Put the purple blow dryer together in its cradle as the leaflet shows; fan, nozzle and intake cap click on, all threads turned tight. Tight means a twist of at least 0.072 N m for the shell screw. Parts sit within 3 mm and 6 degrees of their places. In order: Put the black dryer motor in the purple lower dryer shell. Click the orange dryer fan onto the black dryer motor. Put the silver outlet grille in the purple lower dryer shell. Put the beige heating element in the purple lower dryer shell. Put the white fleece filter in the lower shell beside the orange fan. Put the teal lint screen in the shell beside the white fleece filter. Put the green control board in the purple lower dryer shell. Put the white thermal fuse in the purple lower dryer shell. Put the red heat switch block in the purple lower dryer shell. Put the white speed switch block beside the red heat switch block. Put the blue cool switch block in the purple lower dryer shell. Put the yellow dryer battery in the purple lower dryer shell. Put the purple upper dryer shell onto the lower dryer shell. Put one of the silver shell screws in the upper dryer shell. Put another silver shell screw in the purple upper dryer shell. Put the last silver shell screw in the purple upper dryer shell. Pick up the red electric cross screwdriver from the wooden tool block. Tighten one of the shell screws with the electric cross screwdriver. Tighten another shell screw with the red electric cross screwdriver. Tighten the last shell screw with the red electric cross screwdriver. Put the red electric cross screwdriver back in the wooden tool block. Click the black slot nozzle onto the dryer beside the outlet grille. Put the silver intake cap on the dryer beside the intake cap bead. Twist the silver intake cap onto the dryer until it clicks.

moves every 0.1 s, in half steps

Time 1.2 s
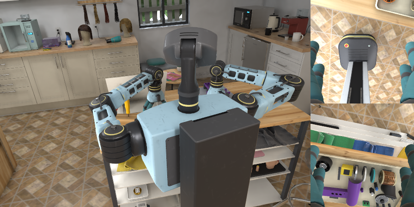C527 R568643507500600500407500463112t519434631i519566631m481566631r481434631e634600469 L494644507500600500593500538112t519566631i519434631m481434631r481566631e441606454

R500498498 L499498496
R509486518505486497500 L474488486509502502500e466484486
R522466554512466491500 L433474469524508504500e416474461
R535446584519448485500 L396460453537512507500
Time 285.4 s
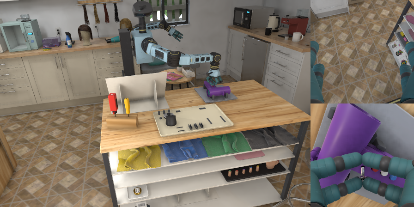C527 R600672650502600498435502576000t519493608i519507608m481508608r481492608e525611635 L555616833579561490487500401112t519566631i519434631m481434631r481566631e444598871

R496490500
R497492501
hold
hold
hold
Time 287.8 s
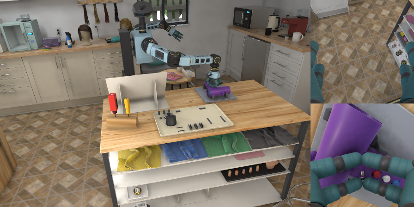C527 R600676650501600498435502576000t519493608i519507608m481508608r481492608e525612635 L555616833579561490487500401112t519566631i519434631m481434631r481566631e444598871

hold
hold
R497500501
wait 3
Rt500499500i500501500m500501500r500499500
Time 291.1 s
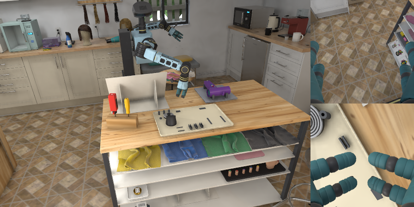C527 R531671602487599509536496593013t519485609i519515609m481515609r481485609e473590622 L555616833579561490487500401112t519566631i519434631m481434631r481566631e445598871

R331516457502562512500e412464528
R331516464503562512500e415472532
R331516468503560512500e421478534
R340520474502556512500e430484533
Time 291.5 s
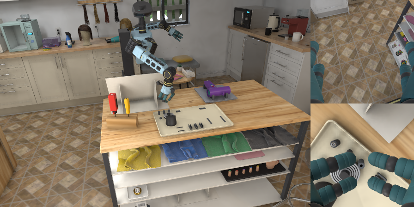C527 R504674596485598516566498575013t519485609i519515609m481515609r481485609e459584627 L555616833579561489487500401112t519566631i519434631m481434631r481566631e444598871

R380536482501542509500
R426548491500526506500
R467542497
R487526499
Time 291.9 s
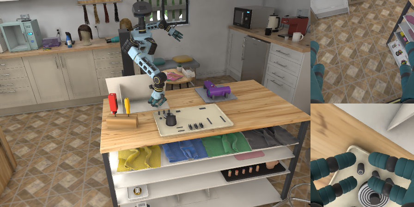C527 R491680594485597518576500565013t519485609i519515609m481515609r481485609e454585629 L555616833579561490487500401112t519566631i519434631m481434631r481566631e444598871

hold
hold
R499500502500500500500
hold
R500506500
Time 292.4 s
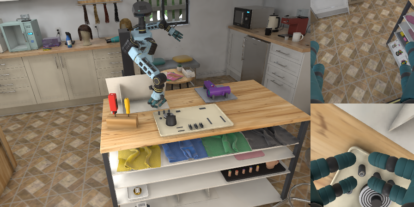C527 R491681594484597518576500564013t519485609i519515609m481515609r481485609e454585629 L555616833579561490487500401112t519566631i519434631m481434631r481566631e444598871

R502516496
R502526496
R502534496
R501534498
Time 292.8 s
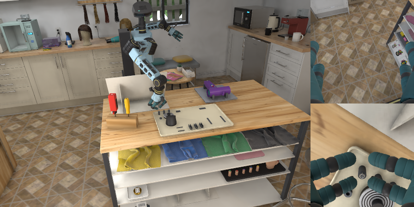C527 R491685594484597518576500564013t519485609i519515609m481515609r481485609e456587627 L555616833579561490487500401112t519566631i519434631m481434631r481566631e444598871

R500526500
R499516502
R499508502
hold
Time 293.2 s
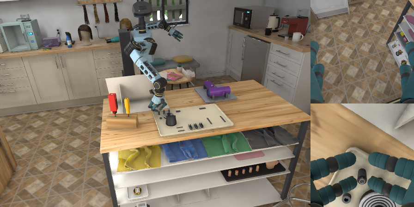C527 R491688594484597518576500564013t519485609i519515609m481515609r481485609e457588626 L555616833579561490487500401112t519566631i519434631m481434631r481566631e444598871

hold
R500500500
hold
Rt500505500i500495500m500495500r500505500
hold
Rt500505500i500495500m500495500r500505500
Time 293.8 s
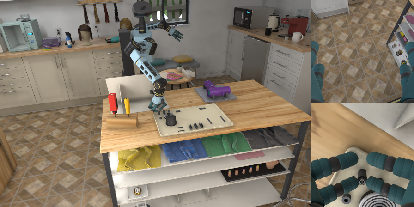C527 R491688593484597518576500564006t519489609i519512609m481512609r481488609e457588626 L555616833579561490487500401112t519566631i519434631m481434631r481566631e444598871

Rt500505500i500495500m500495500r500505500
Rt500505500i500495500m500499500r500501500
Rt500504500i500495500m500501500r500500499
Rt500500499i500499498m500497498r500503497
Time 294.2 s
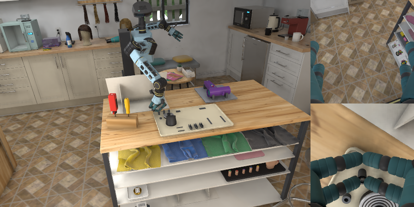C527 R491688593484597518576500564000t519494610i519507610m481510610r481490610e457588626 L555616833579561490487500401112t519566631i519434631m481434631r481566631e444598871

hold
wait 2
Rt500502499i500497498m500495497r500506497
hold
Rt500502498r500506496
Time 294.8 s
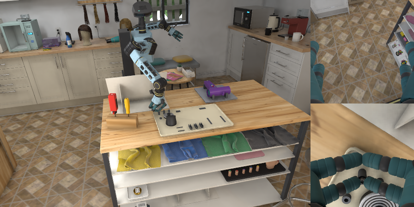C527 R491688593484597518576500564000t519494608i519507608m481510609r481490610e457588626 L555616833579561490487500401112t519566631i519434631m481434631r481566631e444598871

Rt500499500i500499500m500497498r500503498
hold
R501500503
Rt500501500
